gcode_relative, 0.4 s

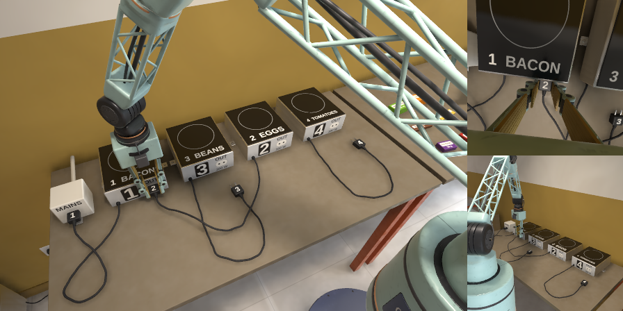R 581 -646 57, 0 0 -100, -100 0 0, 34. Base. Camera 549 -21 798, -27 -64 -72, -91 40 -2

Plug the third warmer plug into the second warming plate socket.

G91 G1 X-0.2 Y0.1 Z-0.4 A0.1 B0.0 C0.0 S53.8
M100 (base) -0.1 0.1 0.0
